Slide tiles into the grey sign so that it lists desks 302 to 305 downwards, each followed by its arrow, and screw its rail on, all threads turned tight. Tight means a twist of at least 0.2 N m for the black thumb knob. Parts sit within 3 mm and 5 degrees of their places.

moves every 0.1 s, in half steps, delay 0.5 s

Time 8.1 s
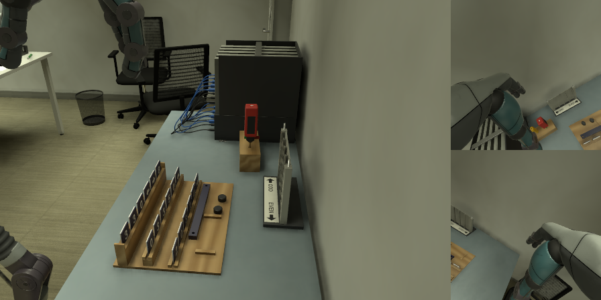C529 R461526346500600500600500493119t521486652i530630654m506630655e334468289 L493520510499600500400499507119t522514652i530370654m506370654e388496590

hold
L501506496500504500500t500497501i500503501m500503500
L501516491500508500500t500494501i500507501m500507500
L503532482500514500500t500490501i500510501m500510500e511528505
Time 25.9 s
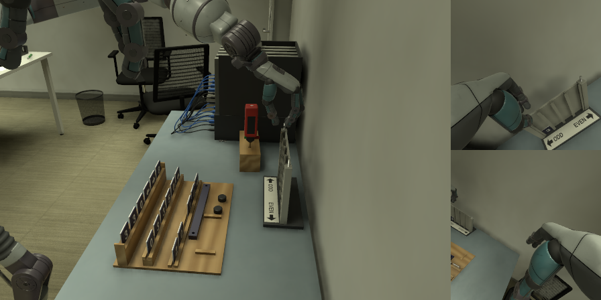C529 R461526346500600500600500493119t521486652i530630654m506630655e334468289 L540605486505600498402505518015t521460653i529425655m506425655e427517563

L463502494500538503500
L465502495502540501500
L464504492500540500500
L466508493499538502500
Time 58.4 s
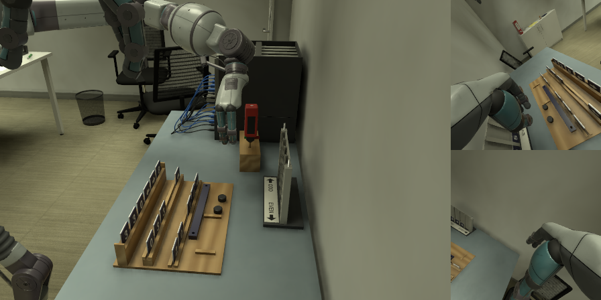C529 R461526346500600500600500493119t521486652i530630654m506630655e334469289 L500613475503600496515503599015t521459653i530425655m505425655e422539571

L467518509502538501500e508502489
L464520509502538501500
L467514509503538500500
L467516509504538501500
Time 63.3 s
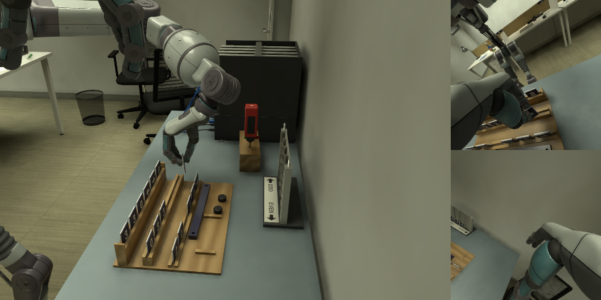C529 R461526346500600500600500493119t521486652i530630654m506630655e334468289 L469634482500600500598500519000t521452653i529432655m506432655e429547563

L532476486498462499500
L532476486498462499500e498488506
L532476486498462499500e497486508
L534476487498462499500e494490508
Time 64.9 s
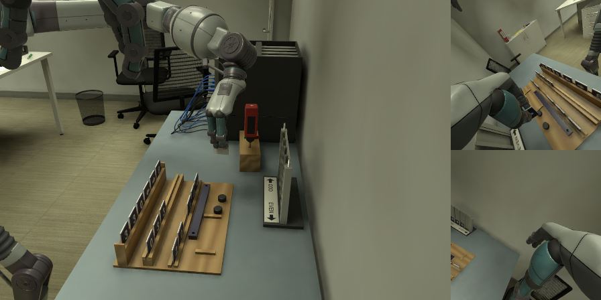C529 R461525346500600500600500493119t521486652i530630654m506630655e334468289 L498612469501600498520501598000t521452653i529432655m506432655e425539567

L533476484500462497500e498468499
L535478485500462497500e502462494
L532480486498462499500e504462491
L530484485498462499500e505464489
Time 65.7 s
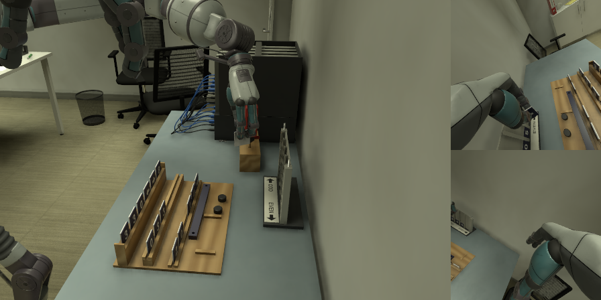C529 R461526346500600500600500493119t521486652i530630654m506630655e334468289 L512603463502600498467503595000t521452653i529432655m506432655e426529567

L530498485500464500500
L535496485500462500500
L535498485501462498500
L535500485501462498500
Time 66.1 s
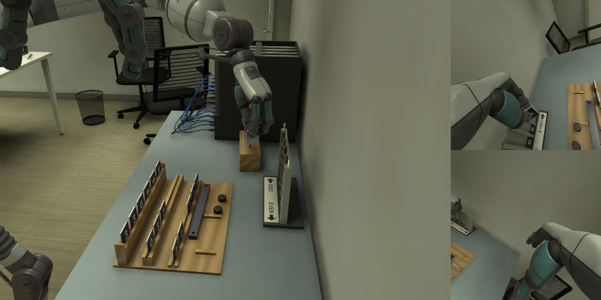C529 R461525346500600500600500493119t521486652i530630654m506630655e334468289 L520600459503600498439504579000t521452653i529432655m506432655e428519562

L533500484498462499500e517474458
L532502486498462499500
L532502486501462498500
L533504484501460498500
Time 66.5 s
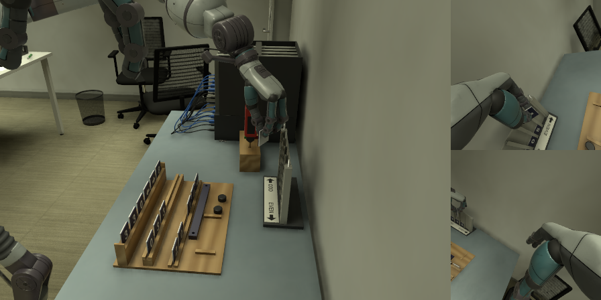C529 R461526346500600500600500493119t521486652i530630654m506630655e334468289 L527599456503600498420504560000t521452653i529432655m506432655e431511554

L533506484501462498500
L529514486500468500500e522500452
L522520489500474500500
L512522494501482498500
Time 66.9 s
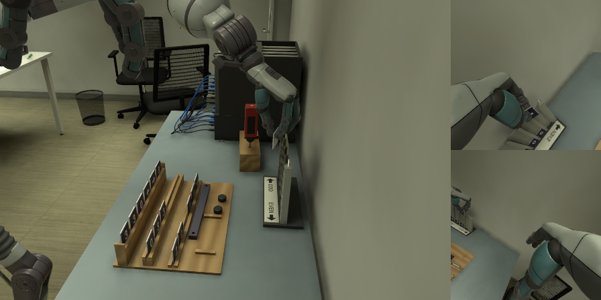C529 R461526346500600500600500493119t521486652i530630654m506630655e334468289 L534599453504600499406504535000t521452653i529432655m506432655e436507545

L507522497
L502518501500498500500
hold
L500502500
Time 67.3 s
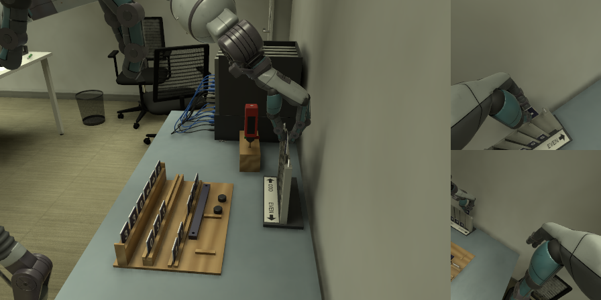C529 R461526346500600500600500493119t521486652i530630654m506630655e334468289 L540601451504600499401504513000t521452653i529432655m506432655e439508538

hold
hold
hold
L500504503500504500500
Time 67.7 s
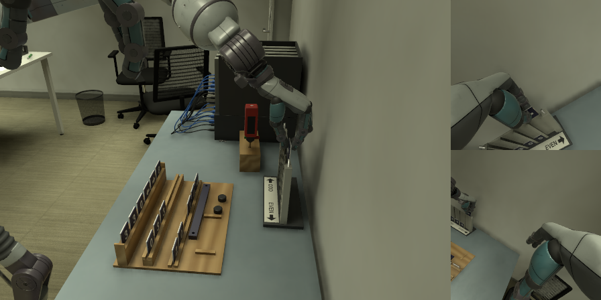C529 R461526346500600500600500493119t521486652i530630654m506630655e334468289 L541605450504600499400504507000t521452653i529432655m506432655e441510534

L499508504498506499500
L499512504
L499514502498502499500
L500516500
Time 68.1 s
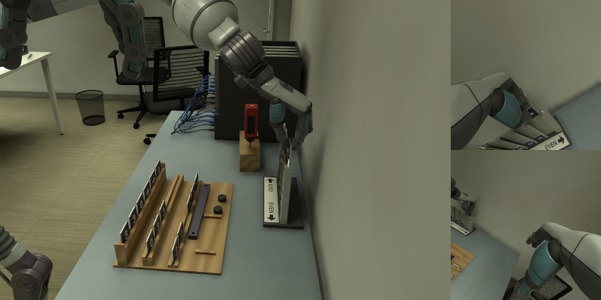C529 R461526346500600500600500493119t521486652i530630654m506630655e334468289 L541605450504600499400504508000t521452653i529432655m506432655e441510534

L501516498
L501516498t500487496i500510496m500505498
L500516500
L500514500e502498494
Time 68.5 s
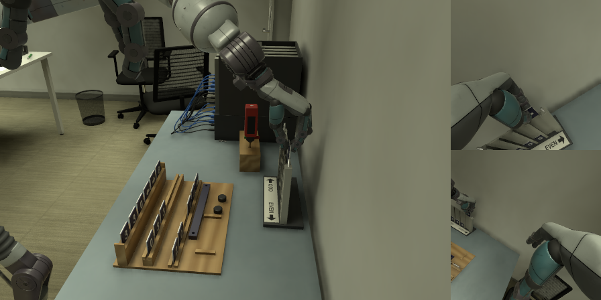C529 R461526346500600500600500493119t521486652i530630654m506630655e334468289 L541607451505600498401505510000t521452653i529432655m506432655e441512535

L500510500e501496496
Le501500498
hold
hold
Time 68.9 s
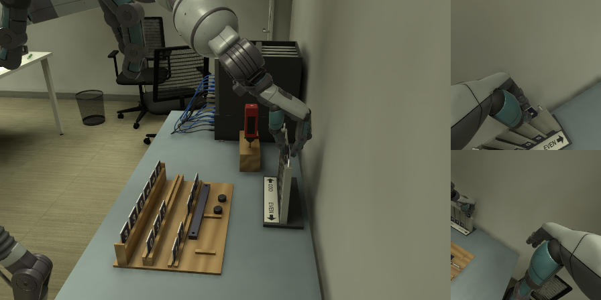C529 R461526346500600500600500493119t521486652i530630654m506630655e334468289 L541611450505600498401505511000t521453653i530432654m505432655e442514535

hold
Lt501493498i500504499m500502499
L500502500t500499500i500501500m500501500
Lt500501500i500499500m500499500
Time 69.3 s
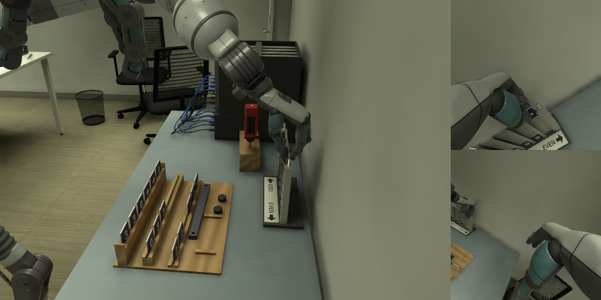C529 R461526346500600500600500493119t521486652i530630654m506630655e334468289 L541612450505600498401505511000t521453653i530433654m505432655e442514535

hold
Lt500501500i500499500m500499500
Li500499500m500498500
Lt500505500i500495500m500495500
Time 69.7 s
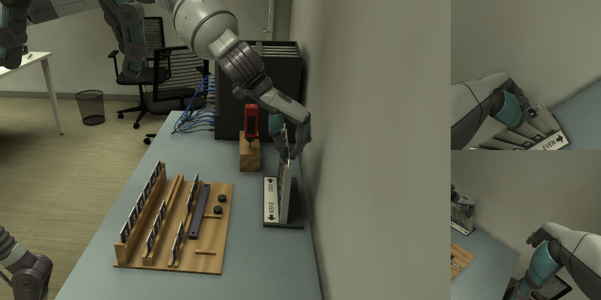C529 R461526346500600500600500493119t521486652i530630654m506630655e334468289 L541612450505600498401505511001t521453653i530432655m505432655e442514535

Lt500506499i500494499m500494499
Lt501504500i500496500
Li500498500m501498500
hold
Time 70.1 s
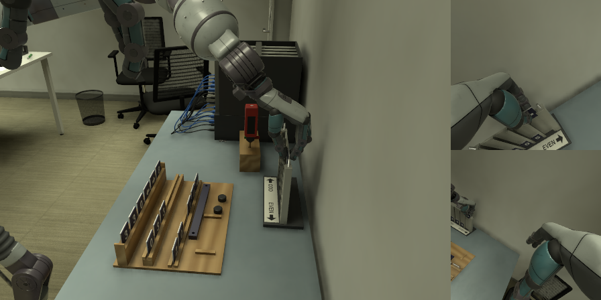C529 R461526346500600500600500493119t521486652i530630654m506630655e334468289 L541612450505600498401505511004t521455654i530430655m505431655e442514535

Lt500499500
hold
hold
L500494500
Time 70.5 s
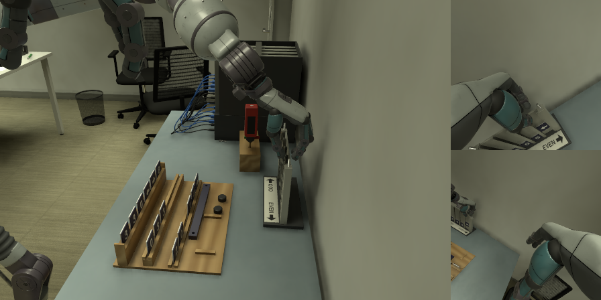C529 R461526346500600500600500493119t521486652i530630654m506630655e334468289 L541612450505600498401505511015t521460653i530425655m505425654e442514535

L500484500
L497474500500504500500
L490466500500510500500
L481468499500520500500
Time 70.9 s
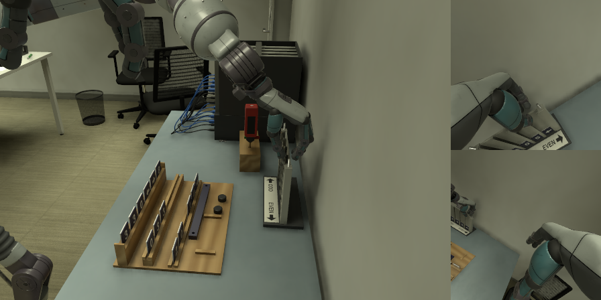C529 R461526346500600500600500493119t521486652i530630654m506630655e334468289 L541612450505600498401505511014t521459654i530425654m506425655e442514535

L472478498502530501500
L468490497502534501500e484490530
L466496496500536500500e485492528
L465498495500538500500
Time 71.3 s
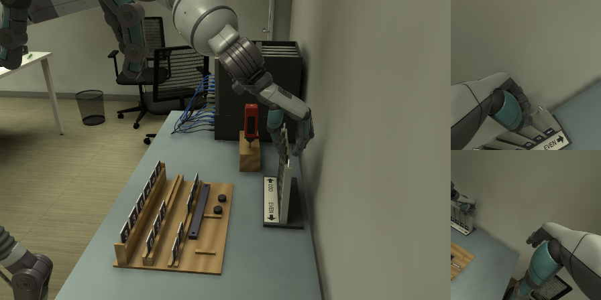C529 R461526346500600500600500493119t521486652i530630654m506630655e334468289 L540607450505600498401505514014t521459654i530425654m506425655e441512537

L463502496502538501500
L466500496500538500500
L465502497499538502500
L465502497500538503500
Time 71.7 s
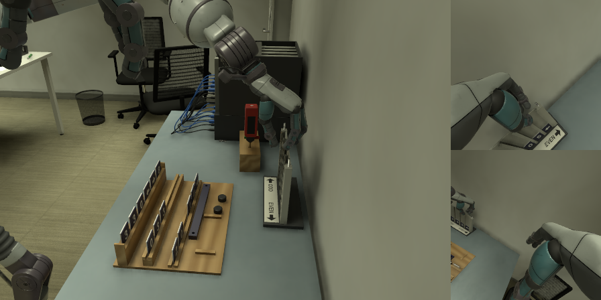C529 R461526346500600500600500494119t521486652i530630654m506630655e334468289 L534604450505600498407505537014t521459654i530425654m506425655e437509543

L466504496502538501500
L465504495500538500500
L463506496499538502500e492538526
L466506496500538503500
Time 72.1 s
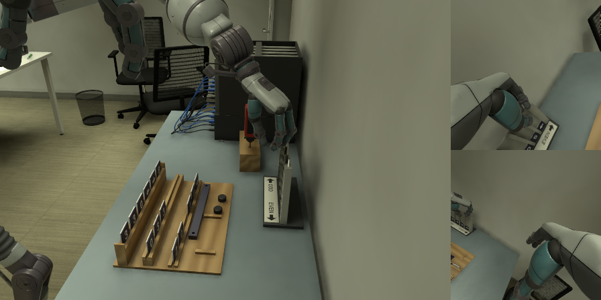C529 R461526346500600500600500494119t521486652i530630654m506630655e334469289 L526604449505600498421505562014t521459654i530425654m506425655e435512549

L466508496502538501500
L463516496502538501500
L465514495500538503500
L466514496500538503500
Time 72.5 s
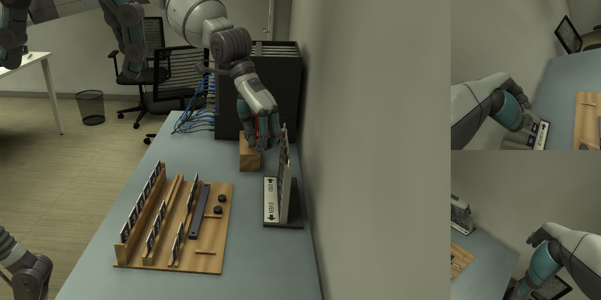C529 R461526346500600500600500494119t521486652i530630654m506630655e334468289 L519605448504600497442505581014t521459654i530425654m506425655e433518555

L466516496502538501500e503534500
L466518496500538500500e505530496
L465516495500538500500e503528495
L463518496502538501500e506528492
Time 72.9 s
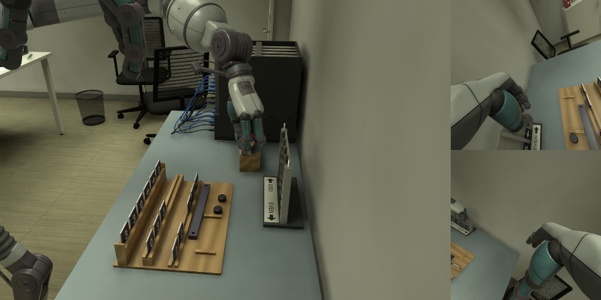C529 R461526346500600500600500493119t521486652i530630654m506630655e334468289 L511607447503600497467504594014t521459654i530425654m506425655e432528557

L466516496502538501500e508522489
L466522496503538502500
L467514494502536501500
L466514493502536501500
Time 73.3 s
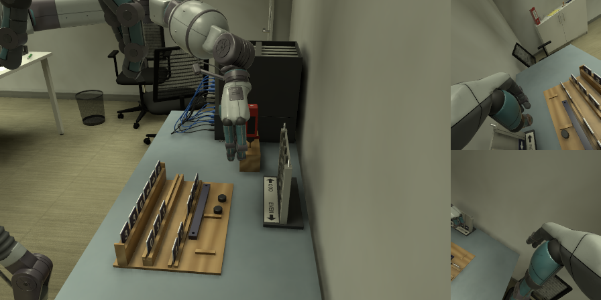C529 R461526346500600500600500493119t521486652i530630654m506630655e334468289 L505610446503600496491504600014t521459654i530425654m506425655e433533557

L465518495502538501500
L466516496502538501500e511510478
L466518496502538501500e511506478
L466516493502538501500e512508476
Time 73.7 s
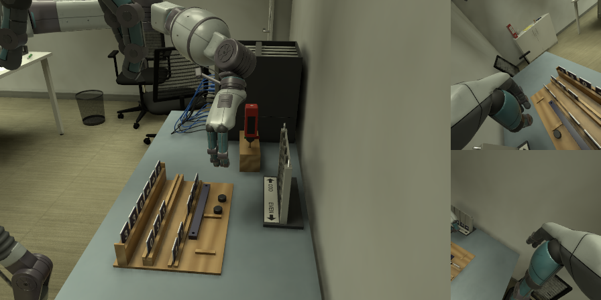C529 R461526346500600500600500493119t521486652i530630654m506630655e334468289 L496614445502600497523503597014t521459654i530425654m506425655e434539555

L465520495502538501500e513514478
L466516496503536500500e512508479
L465518495503536500500e512508476
L465516495502538501500e511506474
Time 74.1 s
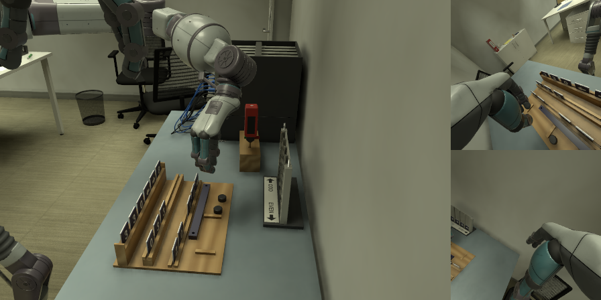C529 R461525346500600500600500494119t521486652i530630654m506630655e334468289 L489617444501600497549502587014t521459654i530425654m506425655e436542551

L466516496502538501500
L466518496502538501500
L465518495503538500500
L465516495503538500500e512502472
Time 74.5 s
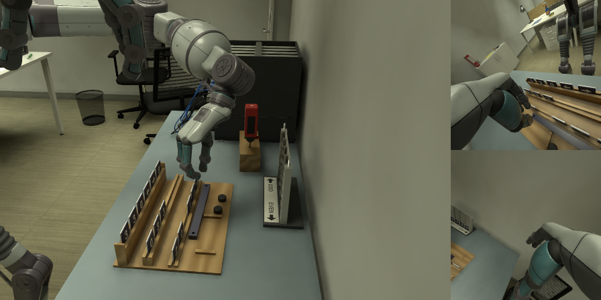C529 R461526346500600500600500493119t521486652i530630654m506630655e334468289 L482621443501600498569501572014t521459654i530425654m506425655e438544548

L465516495503538500500e512500472
L465516495502536501500e512502472
L465518495502536501500
L466520496503538500500
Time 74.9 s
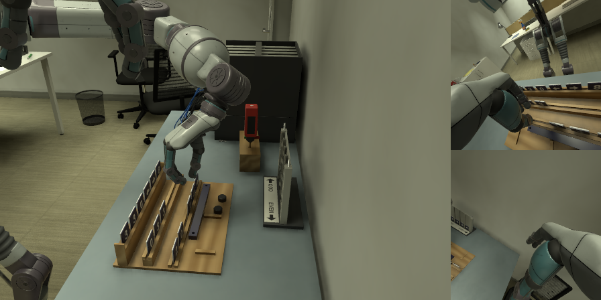C529 R461526346500600500600500493119t521486652i530630654m506630655e334468289 L473625442500600498588501547014t521459654i530425654m506425655e441547542

L466524496503538500500
L469530495502532501500
L475534494502526501500e507510476
L482534497502518501500e507508480
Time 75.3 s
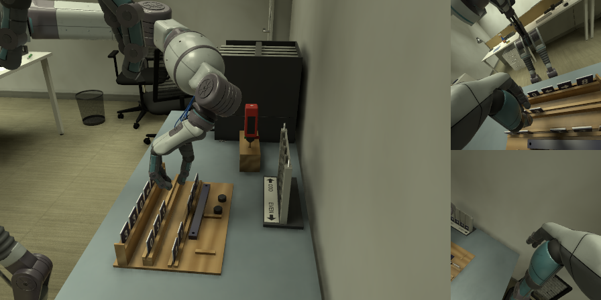C529 R461526346500600500600500493119t521486652i530630654m506630655e334468289 L467628441500600499597500524014t521459654i530425654m506425655e443547538

L493528500
L497520500500502500500
hold
hold
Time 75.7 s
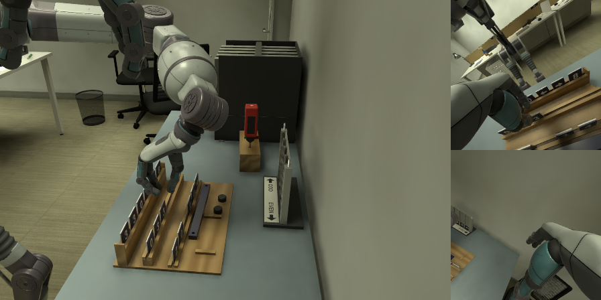C529 R461526346500600500600500493119t521486652i530630654m506630655e334468289 L460634440500600499600500499014t521459654i530425654m506425655e444550533

L500500500
hold
L500504500
L500510500
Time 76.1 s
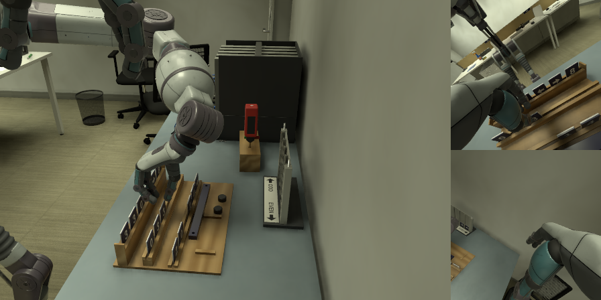C529 R461526346500600500600500493119t521486652i530630654m506630655e334468289 L458639440500600500600500492014t521459654i530425654m506425655e445552530

L500520500
L500532500
L499534502
L499528502e500508497
L500518500t500496500i500503500m500504500
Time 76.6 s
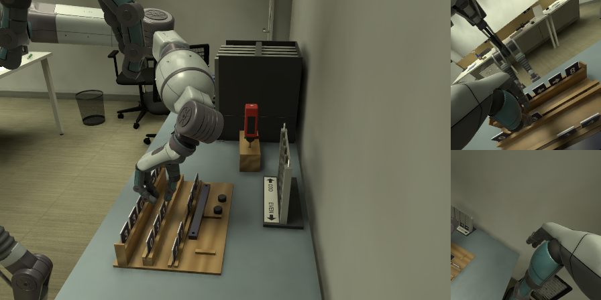C529 R461526346500600500600500493119t521486652i530630654m506630655e334468289 L458640440500600500600500492014t521459654i530425654m506425655e445552530

L500510500t500494500i500504500m500506500
Lt500494500i500505500
Lt500494500i500505500m500506500
Lt500495500i500505500m500506500
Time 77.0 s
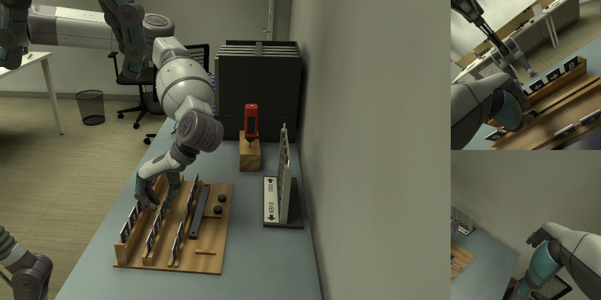C529 R461526346500600500600500493119t521486652i530630654m506630655e334468289 L458647440500600500600500492014t521459654i530425654m506425655e445556529

Lt500500499i500503500m500501499
Lt501493497i500503498m500502498
L501496498t501487495i500505497m500503497
L501486498t502483495i500507497m500505498
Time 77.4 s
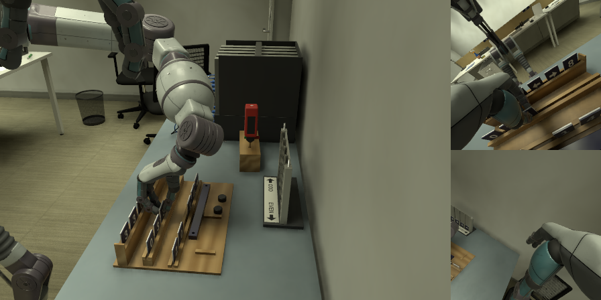C529 R461526346500600500600500493119t521486652i530630654m506630655e334468289 L458648440500600500600500492004t521454654i530430655m506430655e445556529

L503472502500496500500t501485495i499508497
L508458506500490500500
L519452511500482500500i499509497
L527456517500472500500e493476531
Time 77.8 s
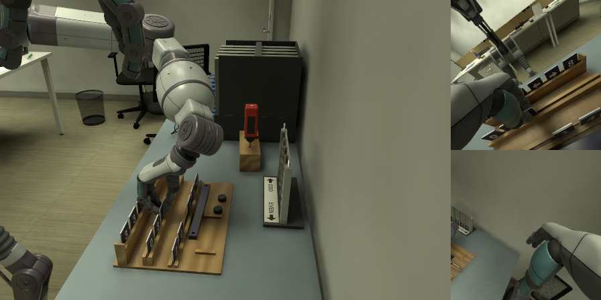C529 R461526346500600500600500493119t521486652i530630654m506630655e334468289 L458648440500600500600500492001t522453653i530431654m506432654e445556529

L533466519500466500500e489478536
L537472521498462499500e486486537
L537472521497462500500e485490538
L537474521497462500500e485490538
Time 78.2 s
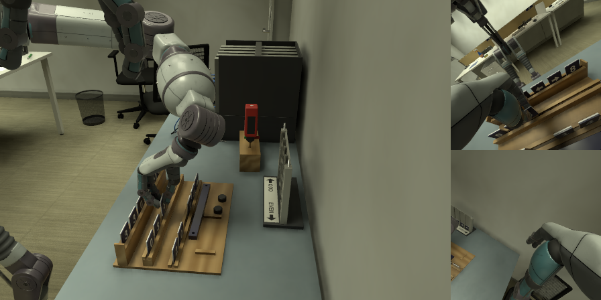C529 R461526346500600500600500493119t521486652i530630654m506630655e334468289 L459641440500600500600500497000t521451653i529431654m506432655e445554531

L535478520499462502500
L537476521500462500500
L535478520498462499500
L535476520498462499500e482488536
